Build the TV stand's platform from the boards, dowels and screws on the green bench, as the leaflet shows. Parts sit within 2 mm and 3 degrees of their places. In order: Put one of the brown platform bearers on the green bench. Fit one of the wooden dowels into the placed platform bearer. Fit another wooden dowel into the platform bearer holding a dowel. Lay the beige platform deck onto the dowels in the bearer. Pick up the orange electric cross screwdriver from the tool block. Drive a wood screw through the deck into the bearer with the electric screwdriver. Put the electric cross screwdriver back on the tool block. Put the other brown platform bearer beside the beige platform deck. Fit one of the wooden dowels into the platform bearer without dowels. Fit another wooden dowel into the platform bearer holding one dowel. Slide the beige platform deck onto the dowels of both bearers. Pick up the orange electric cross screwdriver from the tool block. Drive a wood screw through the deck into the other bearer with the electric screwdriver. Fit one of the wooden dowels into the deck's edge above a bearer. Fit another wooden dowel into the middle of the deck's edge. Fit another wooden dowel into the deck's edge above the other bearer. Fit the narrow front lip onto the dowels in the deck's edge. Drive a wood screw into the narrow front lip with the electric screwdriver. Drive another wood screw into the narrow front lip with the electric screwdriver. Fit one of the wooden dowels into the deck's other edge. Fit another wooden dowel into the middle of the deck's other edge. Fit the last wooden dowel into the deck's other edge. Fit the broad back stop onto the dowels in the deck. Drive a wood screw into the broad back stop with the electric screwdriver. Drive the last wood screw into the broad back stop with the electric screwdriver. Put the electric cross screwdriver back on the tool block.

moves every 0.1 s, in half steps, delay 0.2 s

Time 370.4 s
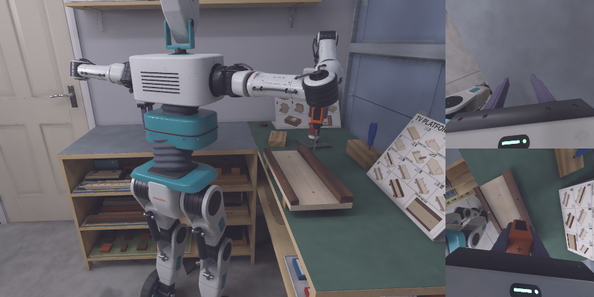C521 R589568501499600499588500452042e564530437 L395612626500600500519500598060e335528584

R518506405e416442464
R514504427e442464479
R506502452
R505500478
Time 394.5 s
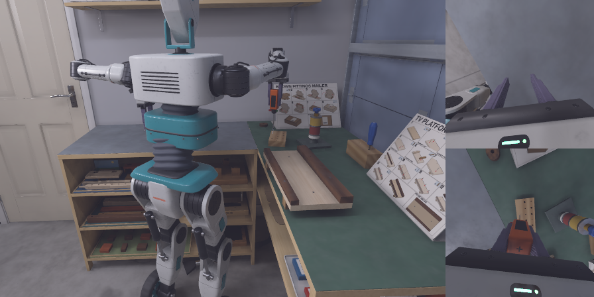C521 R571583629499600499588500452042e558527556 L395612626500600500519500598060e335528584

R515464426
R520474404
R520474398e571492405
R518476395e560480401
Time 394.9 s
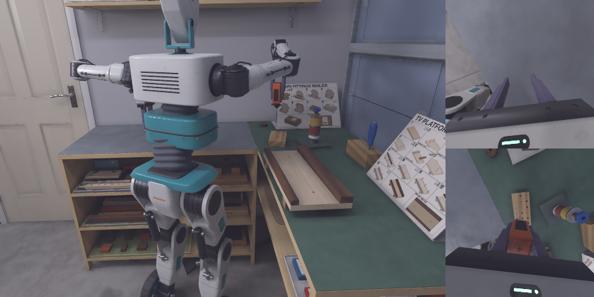C521 R573573618500600500588500452042e568523548 L395612626500600500519500598060e335528584

R518478392e550480399
R520482391e540486399
R521486392
R519490394
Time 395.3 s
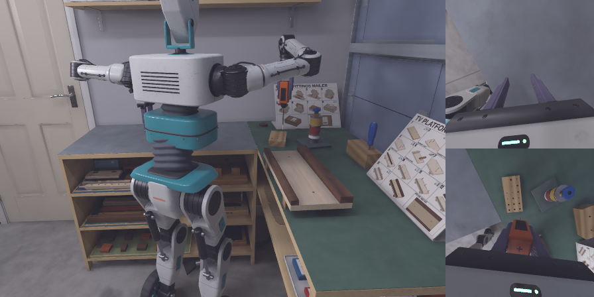C521 R578569595500600500588500452042e582521526 L395612626500600500519500598060e335529584

R521494392
R521498392
R521500392
R520504391
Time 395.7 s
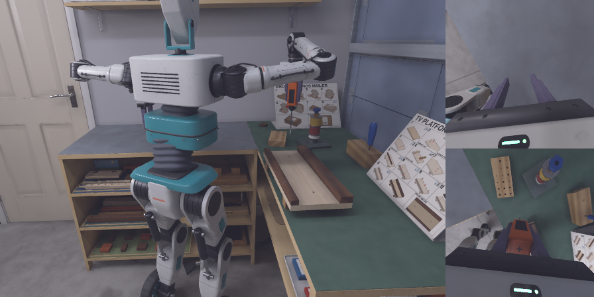C521 R582567572500600500588500452042e588522503 L395612626500600500519500598060e335529584

R520504391
R521504392
R522506394
R520506398
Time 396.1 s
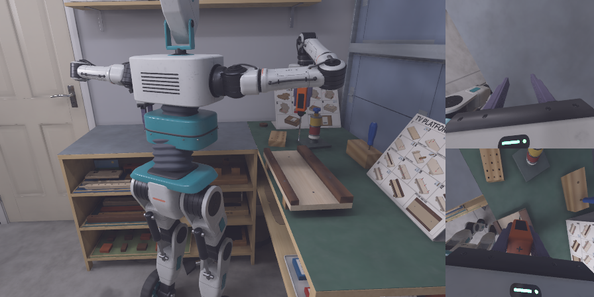C521 R587568548500600500588500452042e588526481 L395612626500600500519500598060e335529584

R517506403
R514504424
R511502448
R506502474
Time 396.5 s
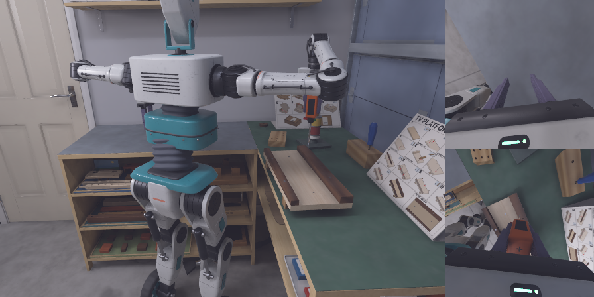C521 R591570527499600499588500452042e581531461 L395612626500600500519500598060e335529584

R501500492
hold
hold
hold
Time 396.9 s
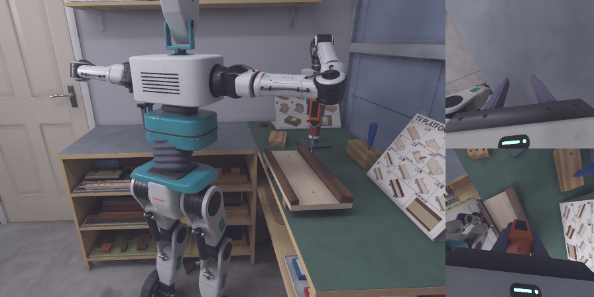C521 R592570522499600499588500452042e578532455 L395612626500600500519500598060e335529584

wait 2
R503508503
R504520505
R503522503
R501518502
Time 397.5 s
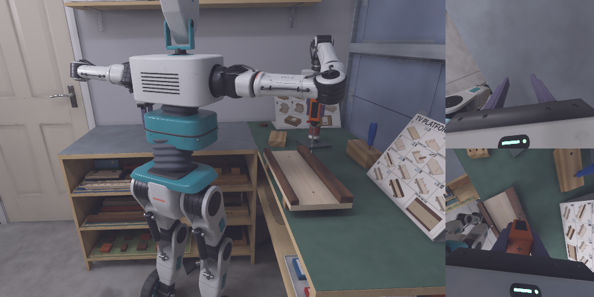C521 R592572522499600499588500452042e578532455 L395612626500600500519500598060e335529584

R500518500
R500522500
R500522500
R497520500
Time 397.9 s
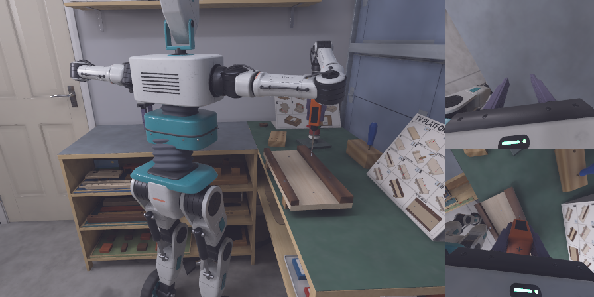C521 R593577523499600499588500452042e578533454 L395612626500600500519500598060e335529584

R497510500
R500502500
hold
hold
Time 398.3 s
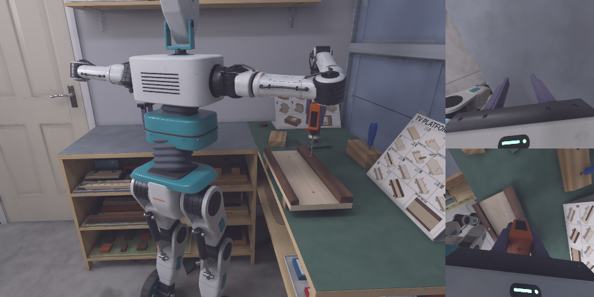C521 R593580523499600499588500452042e577533453 L395612626500600500519500598060e335529584

R500500500
R500504500
R500508500
R500508500
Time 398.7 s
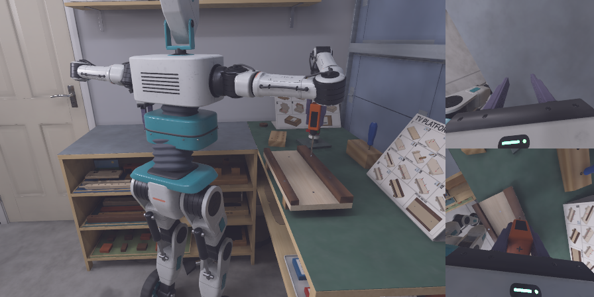C521 R593581523499600499588500452042e577533453 L395612626500600500519500598060e335529584

R500512500
R500514500
R500516500
R502518499
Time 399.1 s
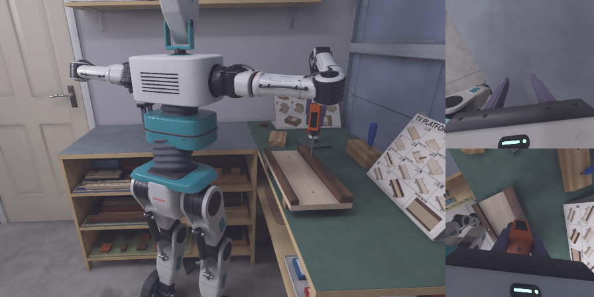C521 R593581523500600499588500452042e577533453 L395612626500600500519500598060e335529584

hold
hold
R500518500
hold
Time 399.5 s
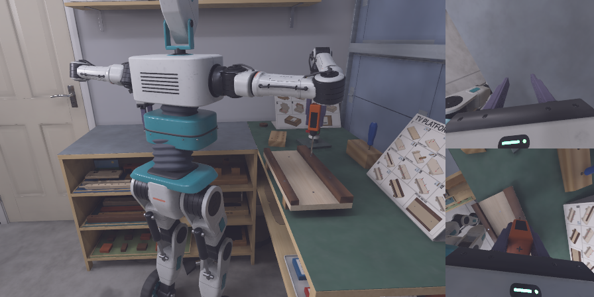C521 R593581523500600499588500452042e577533453 L394612626500600500519500598060e335529584

hold
hold
R502516499
R502516499
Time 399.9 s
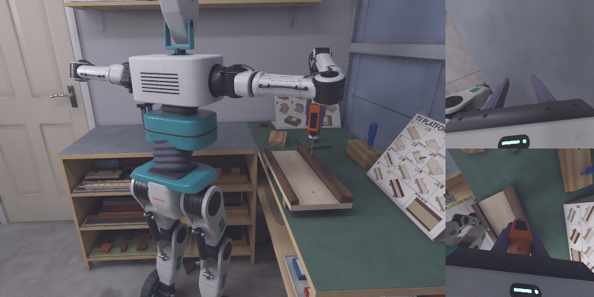C521 R592582523500600498588500452042e577533453 L395612626500600500519500598060e335529584

hold
R501516502
hold
R500516500
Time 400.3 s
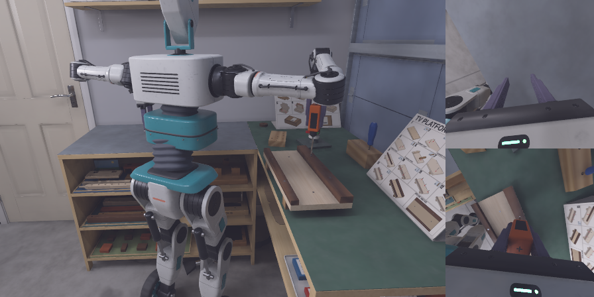C521 R593582523500600499588500452042e577533452 L395612626500600500519500598060e335529584

R502516499
hold
hold
R500516500
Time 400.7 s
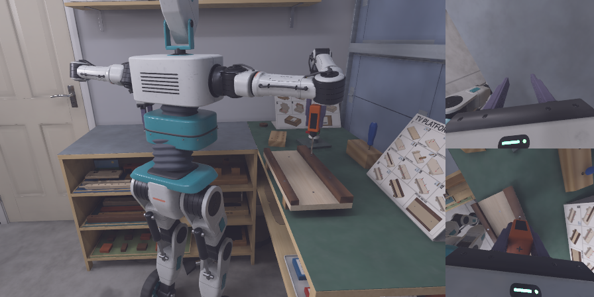C521 R593582523500600499588500452042e577533453 L394612626500600500519500598060e335529584

hold
hold
R503516500
hold
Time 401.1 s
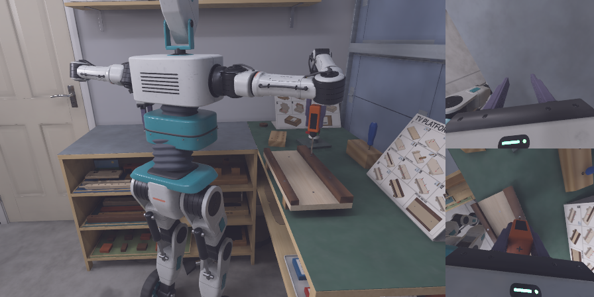C521 R592583523500600499588500452042e577533452 L394612626500600500519500598060e335529584

R500516500
R500516500
hold
hold
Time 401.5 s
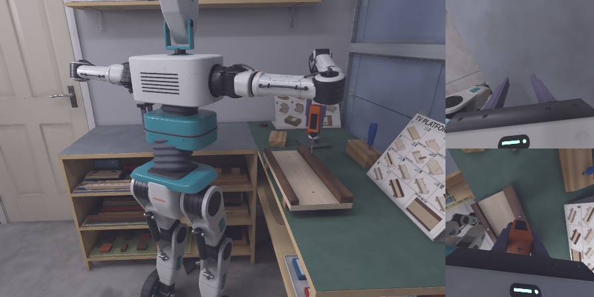C521 R593583523500600498588500453042e577533452 L394612626500600500519500598060e335529584

R502516499
hold
R500516500
R501516502
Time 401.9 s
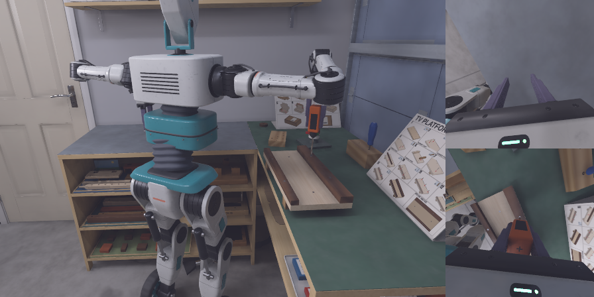C521 R593583523500600499588500453042e577533452 L394612626500600500519500598060e335529584

hold
R502518499
hold
hold
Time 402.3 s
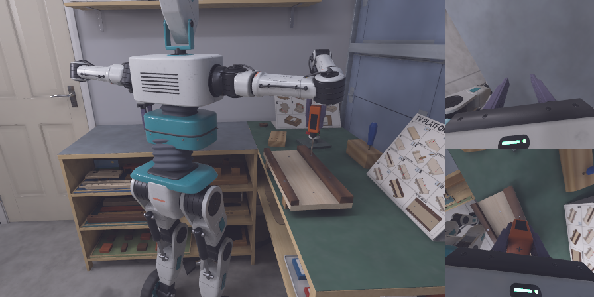C521 R593583523499600498588500453042e577533453 L394612626500600500519500598060e335529584

R501518502
hold
hold
hold
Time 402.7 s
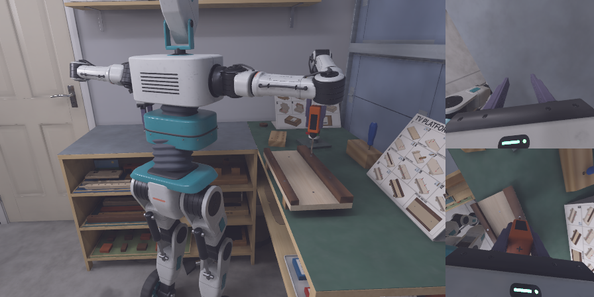C521 R593583523500600498588500453042e576533452 L394612626500600500519500598060e335529584

R502518499
hold
R502520499
hold
hold
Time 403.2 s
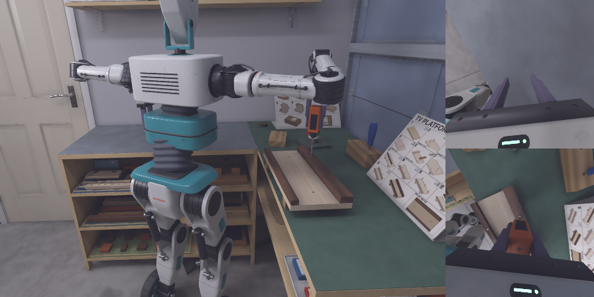C521 R593583523500600499588500453042e576533452 L394612626500600500519500598060e335529584

hold
hold
hold
hold
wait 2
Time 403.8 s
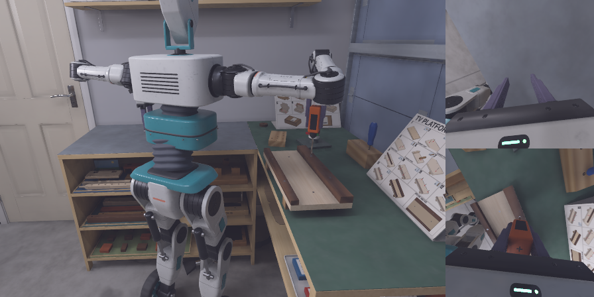C521 R593583523500600499588500453042e576533452 L394612626500600500519500598060e335529584

R501508502
R500496500
R500482500
R504468499
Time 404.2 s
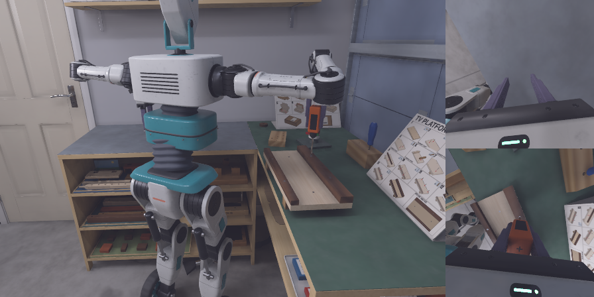C521 R593583523500600499588500453042e577533452 L395612626500600500519500598060e335529584

R523456502
R545454503
R561462503
R565474502
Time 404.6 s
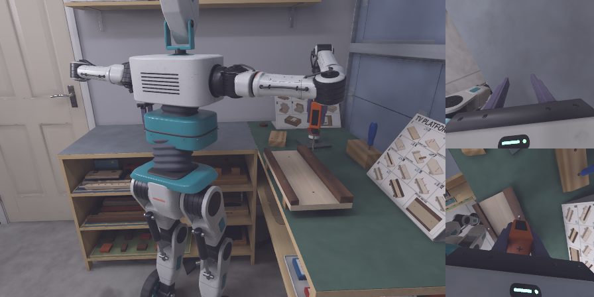C521 R595577523499600499588500452042e577532454 L395612626500600500519500598060e335529584

R551490501
R533502501
R516504500
hold
